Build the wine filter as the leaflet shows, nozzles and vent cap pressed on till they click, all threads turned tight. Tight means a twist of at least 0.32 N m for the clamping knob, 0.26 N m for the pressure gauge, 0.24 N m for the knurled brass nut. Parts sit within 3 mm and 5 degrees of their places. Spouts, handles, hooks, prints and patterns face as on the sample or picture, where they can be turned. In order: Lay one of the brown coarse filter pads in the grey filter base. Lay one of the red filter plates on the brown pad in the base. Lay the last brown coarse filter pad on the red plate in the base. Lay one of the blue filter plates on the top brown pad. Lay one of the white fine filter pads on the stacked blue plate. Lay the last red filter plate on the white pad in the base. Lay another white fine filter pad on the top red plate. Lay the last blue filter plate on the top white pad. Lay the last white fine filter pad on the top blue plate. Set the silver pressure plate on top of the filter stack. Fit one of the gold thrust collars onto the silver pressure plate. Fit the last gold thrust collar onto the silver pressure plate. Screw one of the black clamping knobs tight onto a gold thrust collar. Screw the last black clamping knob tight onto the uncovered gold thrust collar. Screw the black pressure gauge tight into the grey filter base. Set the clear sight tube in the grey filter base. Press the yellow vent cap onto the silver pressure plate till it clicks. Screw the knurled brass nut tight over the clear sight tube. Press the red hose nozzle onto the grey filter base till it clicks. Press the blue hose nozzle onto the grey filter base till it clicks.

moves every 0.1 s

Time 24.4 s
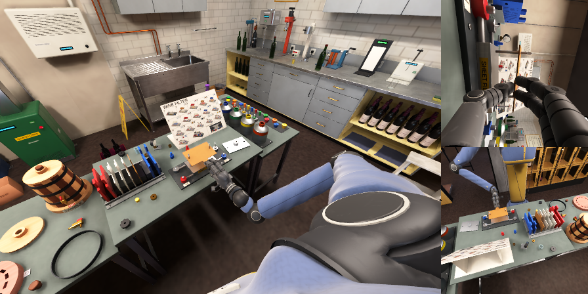C542 R484673402438494578503400495000t500490676i515510677m485509677e626622354

R499511499495500496500
R500508500495500496500
R499507500495499496500t500522488i500483492m500484492
R498504500496499497500t500508497i500494498m500494498
R498500499t500499500i500501500m500501500
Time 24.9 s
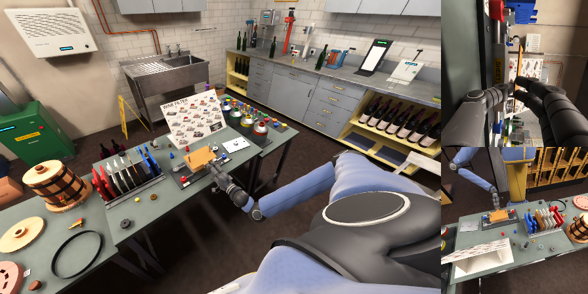C542 R484678402438504578497400503000t500489677i515510677m485509677e627620355

Rt500498500i500502500m500502500
Rt500498499i500503500m500503500
hold
Ri500502500
Ri500499500
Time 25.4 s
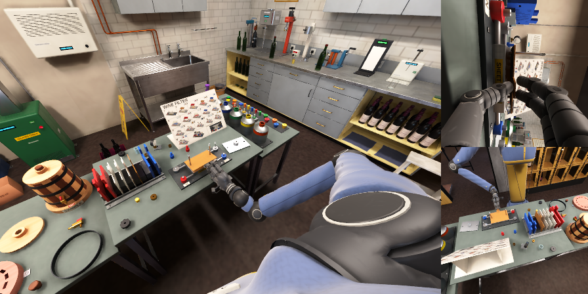C542 R484678402438505578497400504005t500486676i515513677m485513677e627619354

Ri500499500
hold
hold
R503499495
R506498492
R507498490m500499500
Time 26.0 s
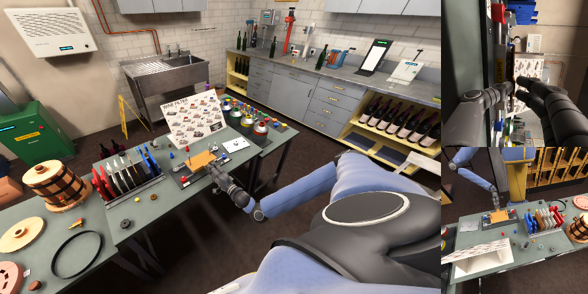C542 R485678400438505578497400504004t500486676i515512677m485513677e629619354

R507498489
R510497486
R512492483e509494496
R508477487t500499500i500501500m500501500e511486499
R501461492500500499500t500495501i500505501m500505501e513479502
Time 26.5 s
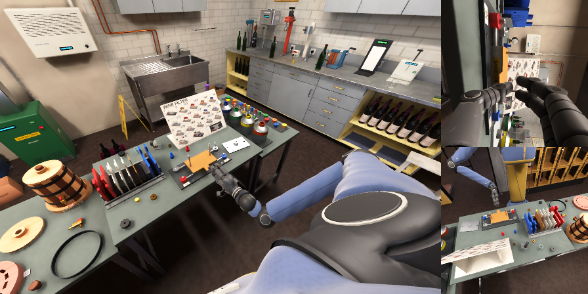C542 R490672394438505578496400504005t500485676i515513677m485512677e633616352

R486458492500496495500t500493500i500507501m500507501
R470462490499492490500m500506501
R462470489499490487500t500497500
R459478488499488485500m500502500
R458484487498488485500e493474519
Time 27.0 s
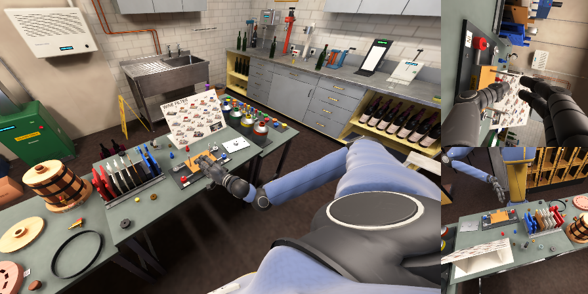C542 R472656389429522567474404504018t500479677i515519678m485519678e634605357

R458486487498488485500e489473522
R458488487498488485500
R461490488498488485500
R463490488498489486500
R465490489498490487500
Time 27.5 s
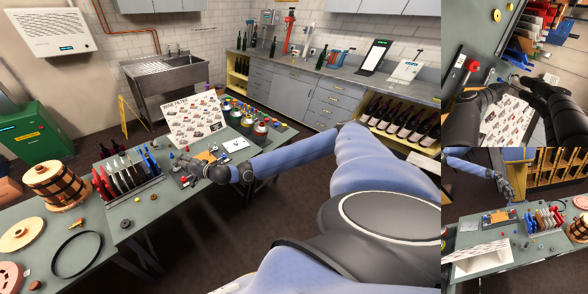C542 R450651382426543552450414499018t500479677i515519678m485520678e623594370

R466490490498490487500e468468530
R466491490498490487500e460465533
R465491490498490487500
R463491490498490486500
R461490490497489484500
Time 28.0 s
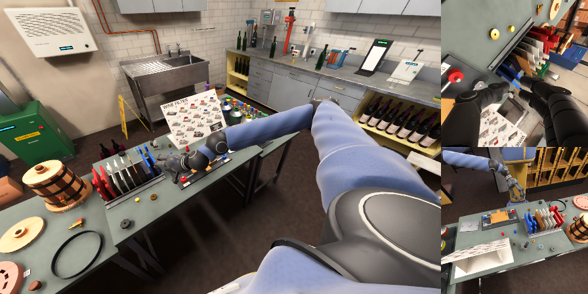C542 R431647376429560537432427490018t500479677i515519678m485520678e598580387

R459489489497489483500e424457531
R458488490498489483500e423456525
R457488489498489483500e422460517
R456488488498490483500e421462512
R456488487498490484500e424464506
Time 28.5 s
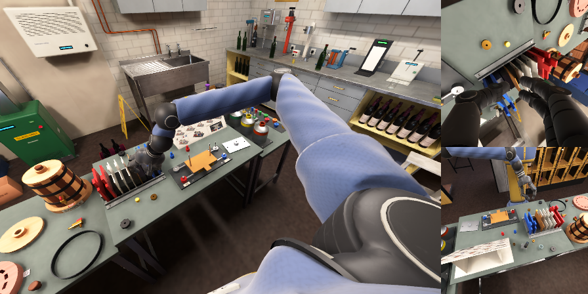C542 R408641371444580521417449476018t500479677i515519678m485520678e557558399

R456488487498489484500
R456488487499489484500
R456488487499489484500
R456489487498489485500
R456489488498489485500e429478481
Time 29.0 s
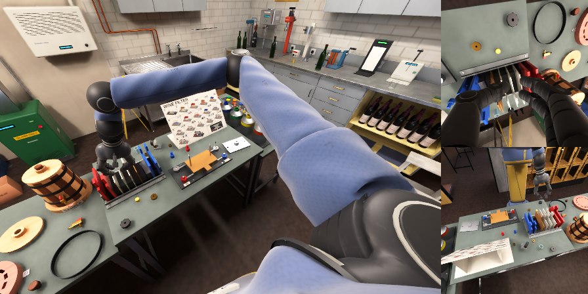C542 R385636364467594507413473459018t500479677i515519678m485520678e517543396

R456489488499489485500e429475476
R457491488500490486500
R459495489500491487500
R461497491499491487500
R463503494499491488500e438491461
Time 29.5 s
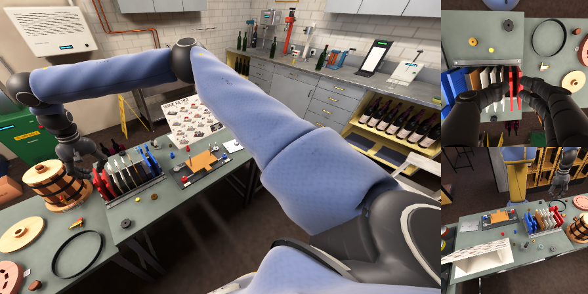C542 R363634359493600500418494443018t500479677i515519678m485520678e478533379

R466517499500493491500e444487459
R472527505501496494500e452487461
R482526508501498497500e471493474
R492520508e484498486
R499510505e496500496
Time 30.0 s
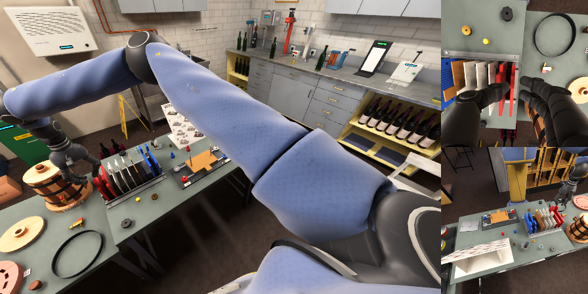C542 R353646362501600500421501438018t500479677i515519678m485520678e457527362

Re500501500
hold
hold
hold
R500500499
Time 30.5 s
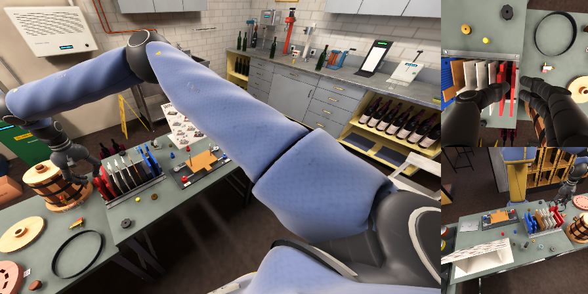C542 R353646362500600500421500438018t500479677i515519678m485520678e457527363

hold
R501500499
R501500499
hold
hold
R501507500
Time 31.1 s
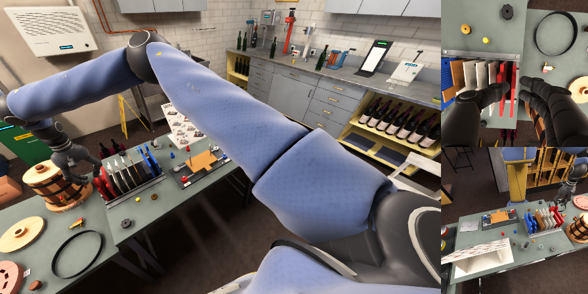C542 R353646363500600500421500438018t500479677i515519678m485520678e457527363

R501514500
R501514499
R500511499
R500510499
R501509498
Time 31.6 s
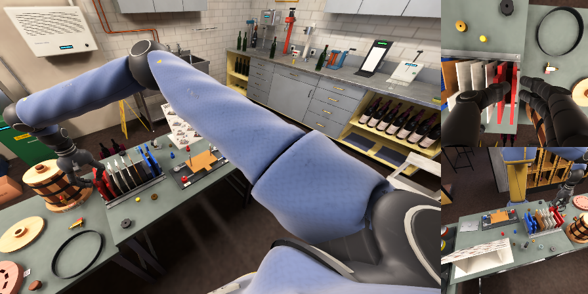C542 R353654363501600500421500438016t500481676i515519678m485520678e457532363

hold
Rt500496501
R501501500t500501501i500495500m500496500
Rt500502501m500495500
Rt500502501i500495500m500495500
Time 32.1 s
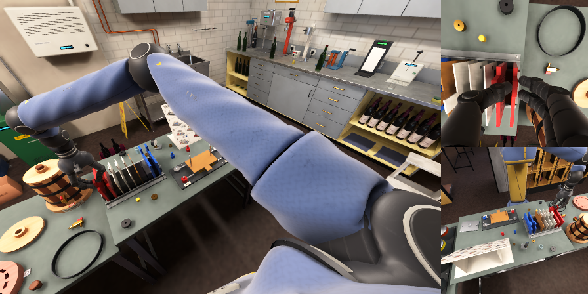C542 R353655363501600500421501438010t500485676i515516678m485517678e456533363

R501499499t500503501i500494500m500495500
Rt500499501i500499500m500499500
Rt500510495i500491496m500491496
Rt500521489i500482492m500483492
Rt500529484i500476488m500477489
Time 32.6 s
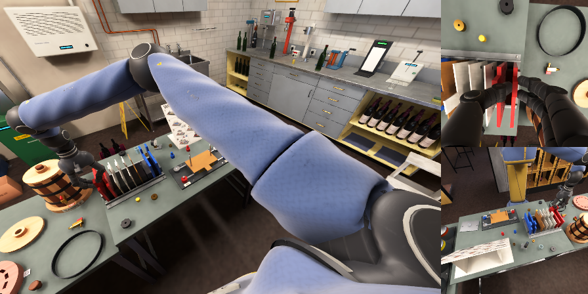C542 R353655363501600500421501438005t500487676i515514678m485514678e456533363

Rt500527484
Rt500528484m500477489
Ri500476489
Rt500527485
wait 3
R500498499
R500497499
hold
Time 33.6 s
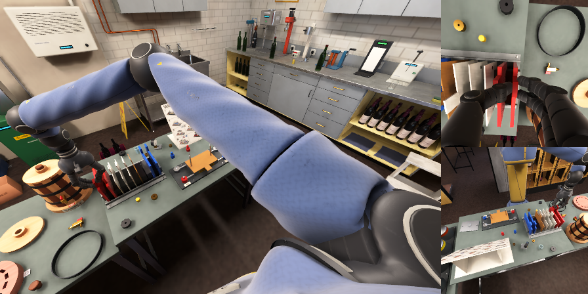C542 R353655363500600500421500438004t500487675i515513678m485514677e457533363

hold
hold
R501489499
R501479499
R501473498
R501471498e501485497
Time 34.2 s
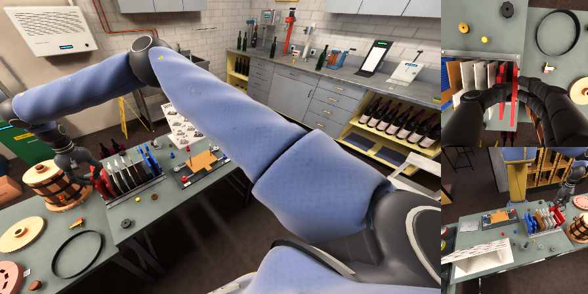C542 R354648363500600500421500438004t500487675i515513678m485514677e458529363

R500466499e501480495
R500460499e502476494
R500453499e500464488
R500449499e502460486
R502446499500500501500e506466491
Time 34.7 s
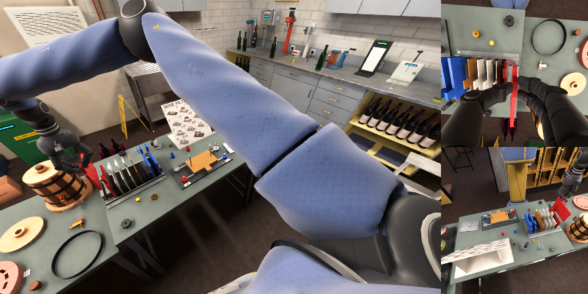C542 R353625363500600500421500438004t500487675i515513678m485514678e460511359

R506449500500501502500e513478501
R515463503501504506500
R525478506502506510500
R531488508502507512500
R534498507501507514500
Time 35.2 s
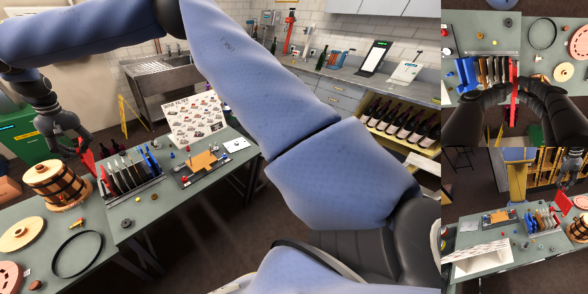C542 R363608366487599503417491445004t500488675i515513678m485514678e481502371

R535506506501508515500
R535508506502509515500
R536509506502509516500e566520531
R536509506502508516500e567522527
R537509506501508516500e566526523
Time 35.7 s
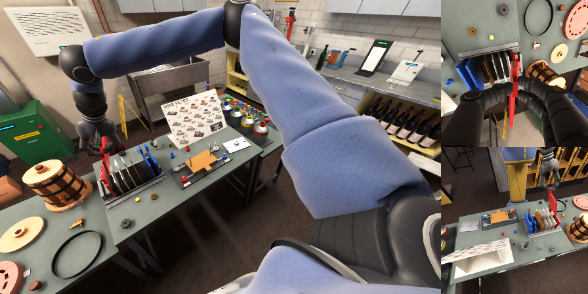C542 R382613370459591512415468458004t500488675i515513678m485514678e518511390

R537509506501509516500e566529520
R537509507502509516500e564530516
R536510507503509516500e562533512
R535510506502509516500e564538509
R535510506502508516500e565540505
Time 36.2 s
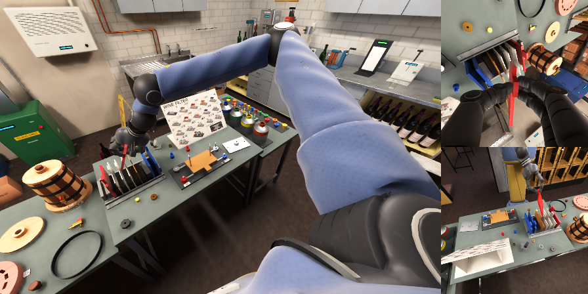C542 R401618375437574524422444471004t500488675i515514678m485514678e551527397

R536509507503508516500e567544501
R536510506503509516500e567550497
R535509506502509517500e570554492
R533509506502508516500e569555486
R531508506503508515500e564556482
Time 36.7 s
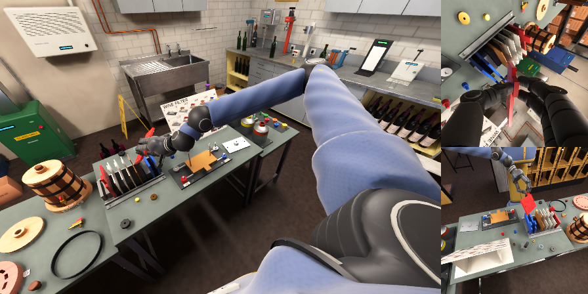C542 R421624380424552539438424480003t500488675i515514678m485514678e585552394

R528507505503507514500e558553479
R526507505502506514500e550552476
R525506506502506514500i500474487e542549476
R525506506503507513500e534547477
R525506506503507513500e527545478
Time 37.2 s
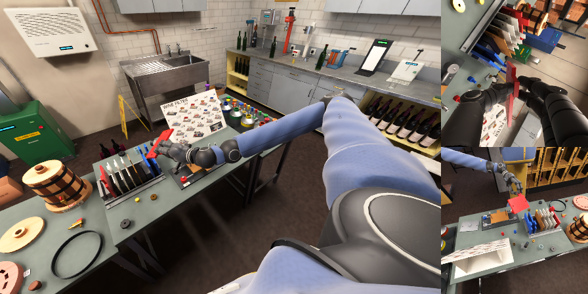C542 R436629384421533551454412486003t500488675i515514678m485514678e609577384

R525507506503507514500e521543479
R526507506504507515500e516541480
R528508507504508516500e513540480
R531510508504509517500e511539480
R533510508505509517500e507537481
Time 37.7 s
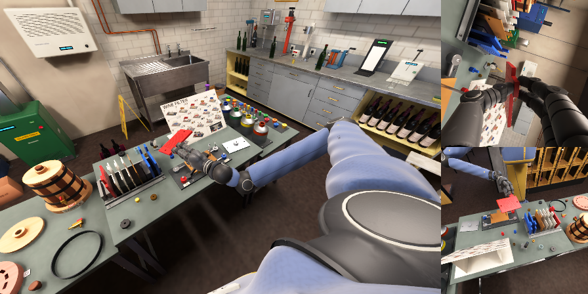C542 R453634389423511563476404488003t500488674i515514678m485514678e618596373

R533510507505510517500t500525487e504536483
R532511508504510517500e500534484
R530514507504510516500e497533486
R526517506504509514500e496533485
R517522503504506511500e500536480
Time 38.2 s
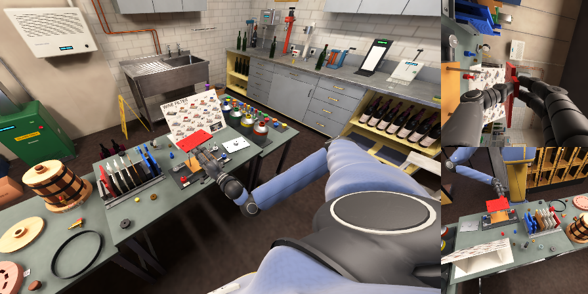C542 R472641394435488575501401485003t500488674i515514678m485514678e620613364

R509524501503504508500e503535477
R503524499e503529479
R499518498e502519485
R499508498e502509492
R499500499
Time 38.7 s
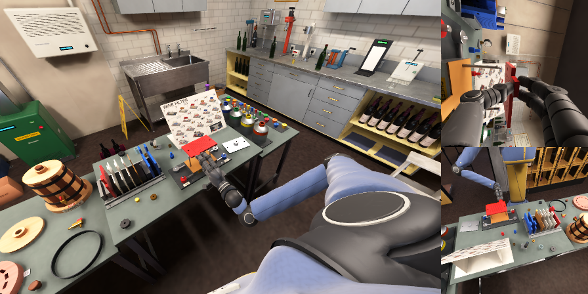C542 R475652395439482577508402483003t500488674i515514678m485514678e621626355

hold
hold
R499498498
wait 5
R499498498
hold
hold
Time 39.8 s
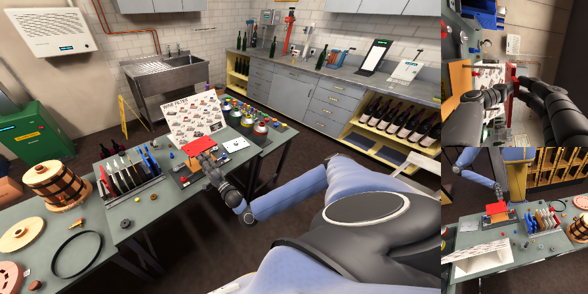C542 R474652394439482577508402483003t500488674i515514678m485514678e621626355

R498502499
R498506498501500501500e501508493
R498508498e502511490
R498507498501500501500e502509491
R498504500t500524488i500473486m500476488e503506492
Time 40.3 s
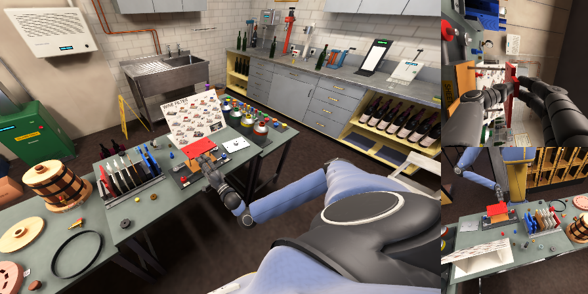C542 R474656394439481577509402483003t500488674i515514678m485514678e621630352

R499502501e504504493
R500500501e505503494
R500501500e505504493
R500501500e504504493
R499503499e504505492
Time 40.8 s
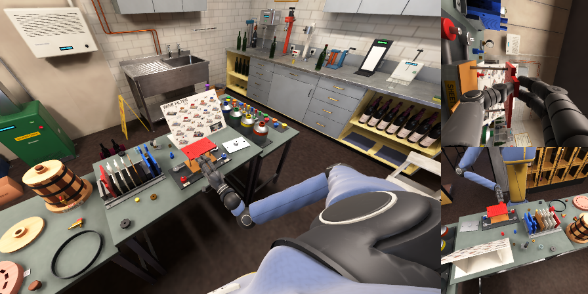C542 R473658395439481577509402483003t500488675i515514678m485514678e622633348

R499504498e504506492
R500503499e503505493
Re502502495
R499499499
hold
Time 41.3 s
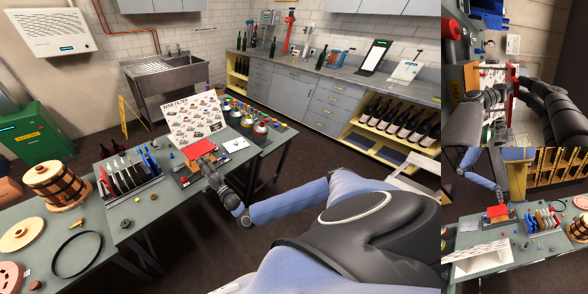C542 R473660395439481577509402483003t500488675i515514678m485514678e623636345

hold
hold
R500500498
R500504498
R500511498
R500516498500500500500
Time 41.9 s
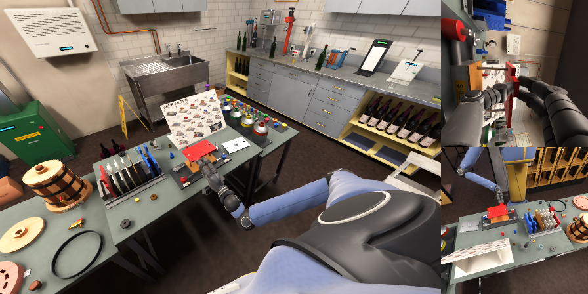C542 R474663395439481577509402483003t500488675i515514678m485514678e623637344

R499519499
R499519499499500499500
R500517499497500497500e500500501
R500514499495500496500e502496503
R499511499493500495500e506492503
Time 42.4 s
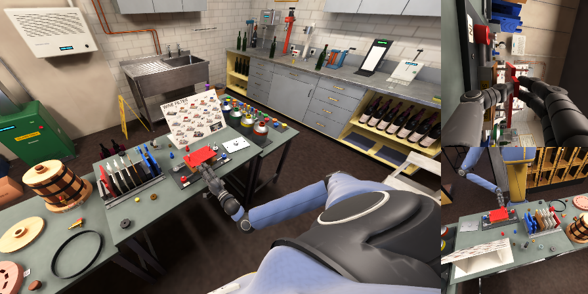C542 R474674395439487578506401488003t500488675i515514678m485514678e622639343

R499508498492500494500e508488504
R499506499492500494500
R499504499493500496500t500518492i500479490m500481492
Rt500506497i500493497m500493497
R500499499499499499500t500499500i500501500m500501500
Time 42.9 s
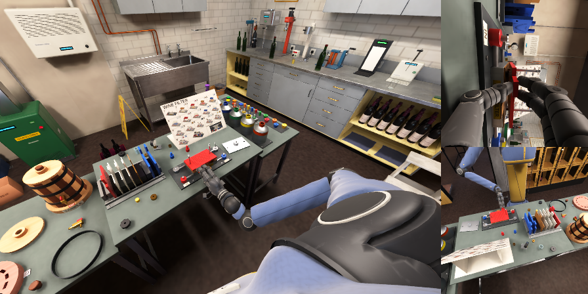C542 R473678395438502579498400501004t500487675i515514678m485514678e624635345

Rt500498500i500503500m500502500
Rt500498500i500503500m500503500
R499499499
Rt500500499
hold
hold
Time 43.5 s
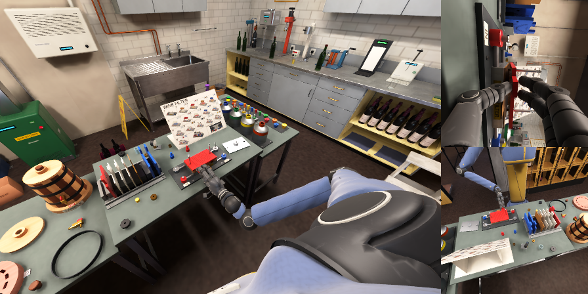C542 R473678395438503578497400501011t500484675i515517678m485517678e625635345

hold
R503498495
R506498491
R507499490
R507498490
